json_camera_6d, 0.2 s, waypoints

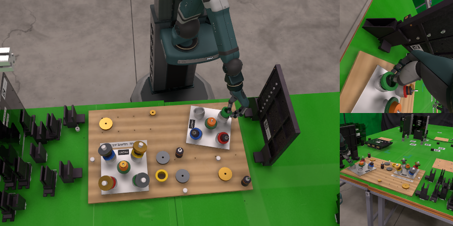R 270 -1 1584, -40 66 64, 86 50 2, 2, tips 16 37 124, 21 55 125, 4 53 125. Base. Camera 1448, 6 -48 -88
{"arm": {"position": [0.270, -0.001, 1.584], "rotation": [0.311, -0.558, 0.769, 0.864, 0.503, 0.016], "gripper": 0.002, "thumb": [0.016, 0.037, 0.124], "index": [0.021, 0.055, 0.125], "middle": [0.004, 0.053, 0.125]}, "base": [0.000, 0.000, 0.000]}

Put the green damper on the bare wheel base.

{"arm": {"position": [0.269, 0.001, 1.585], "rotation": [0.315, -0.555, 0.770, 0.863, 0.505, 0.011], "gripper": 0.001, "thumb": [0.016, 0.045, 0.122], "index": [0.021, 0.050, 0.123], "middle": [0.004, 0.051, 0.124]}, "base": [0.000, 0.000, 0.000]}
